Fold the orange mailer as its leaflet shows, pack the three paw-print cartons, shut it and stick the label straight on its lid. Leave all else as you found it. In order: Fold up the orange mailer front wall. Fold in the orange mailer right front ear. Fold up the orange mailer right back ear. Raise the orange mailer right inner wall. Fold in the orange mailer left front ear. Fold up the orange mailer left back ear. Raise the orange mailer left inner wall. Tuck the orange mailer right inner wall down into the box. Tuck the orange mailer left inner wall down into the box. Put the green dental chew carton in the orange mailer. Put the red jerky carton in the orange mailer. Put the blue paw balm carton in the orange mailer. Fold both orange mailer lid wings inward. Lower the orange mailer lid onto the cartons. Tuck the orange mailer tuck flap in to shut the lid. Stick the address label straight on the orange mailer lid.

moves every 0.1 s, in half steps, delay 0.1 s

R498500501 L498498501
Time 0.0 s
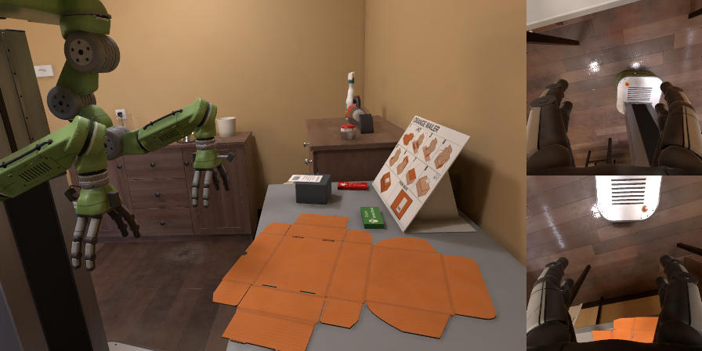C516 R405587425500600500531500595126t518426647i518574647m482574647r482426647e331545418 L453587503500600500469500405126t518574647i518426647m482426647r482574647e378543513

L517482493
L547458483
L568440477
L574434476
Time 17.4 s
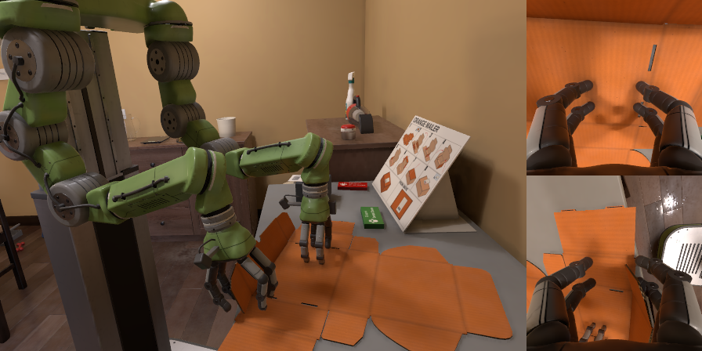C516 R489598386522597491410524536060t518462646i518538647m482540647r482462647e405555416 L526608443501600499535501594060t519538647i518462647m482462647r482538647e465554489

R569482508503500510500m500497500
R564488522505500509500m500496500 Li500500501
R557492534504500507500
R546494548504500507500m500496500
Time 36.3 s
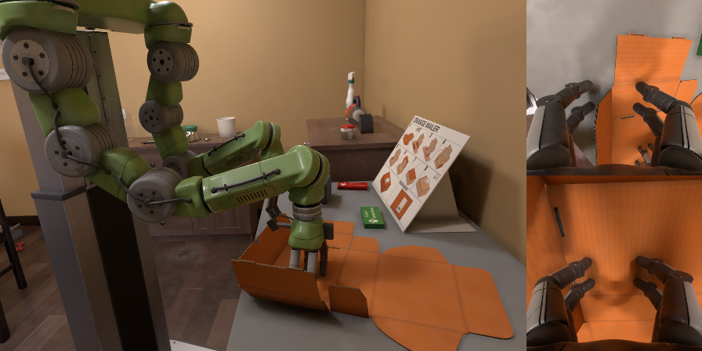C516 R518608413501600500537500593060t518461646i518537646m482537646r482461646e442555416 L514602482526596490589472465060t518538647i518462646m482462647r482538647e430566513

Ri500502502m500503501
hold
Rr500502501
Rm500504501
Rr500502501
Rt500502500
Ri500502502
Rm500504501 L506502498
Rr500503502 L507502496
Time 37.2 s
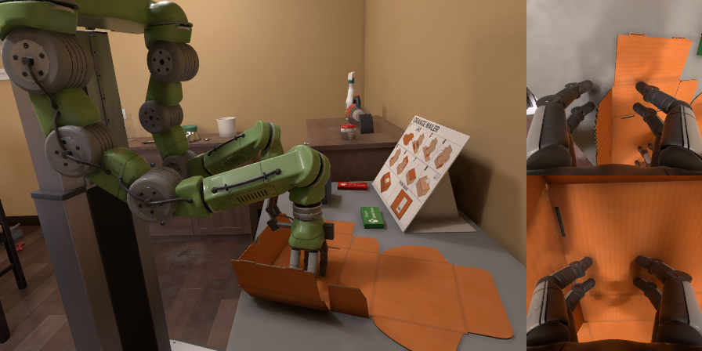C516 R518608413501600500536500593060t518462647i518538647m482537647r482461646e442555416 L514602482526596490589472465060t518538647i518462646m482462647r482538647e430566513

Ri500503502m500504501
hold
Ri500503501m500504500
Rr500503501
Rt500501499 L517498495
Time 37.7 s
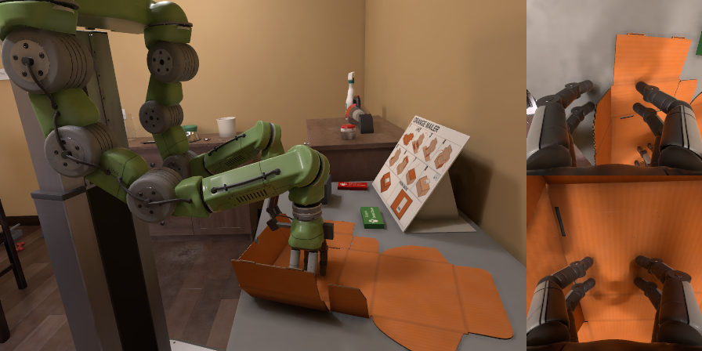C516 R518608413501600500536500593059t518463647i518538647m482539647r482462647e442555416 L515602482526596490589472465060t518538647i518462646m482462647r482538647e430566512

L540488487
Rt500500499m500502500 L558480478501502504500
Rt500499500 L563476473504502507500
Rt500498501 L559476464505500509500
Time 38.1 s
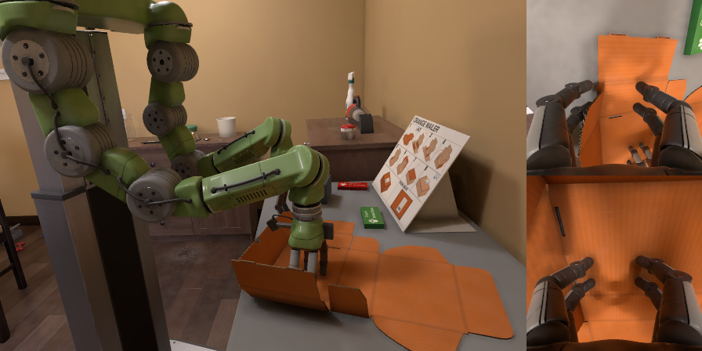C516 R518608413501600500536500593059t518463646i518538646m482539647r482462646e442555416 L522599479524597490590474464060t518538647i518462646m482461647r482538647e438566510

Rm500501500 L552480453505500509500
L541486443503500510500
L526490435503500510500m500503500
Ri500504502m500501500 L511490433504500507500
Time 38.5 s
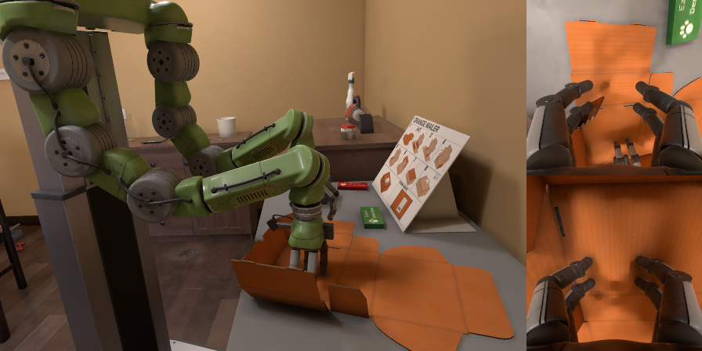C516 R518608413501600500536500593060t518462647i518538646m482539647r482461646e442555416 L532595467517598493591482463060t518538647i518462646m482460647r482538647e456561501

Rm500500501 L494494431504500507500m500504500
L478496435
L463502446
L465504462
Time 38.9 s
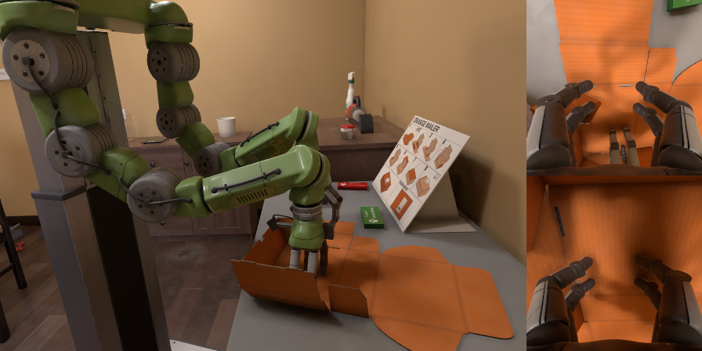C516 R518608413501600500536500593060t518462647i518537646m482539647r482461647e442555416 L529594456514599495592486463060t518538647i518462646m482463647r482538647e459559496

Rm500499500r500504501 L480504480
Ri500505502 L496502493m500500499
L501504498m500499499
hold
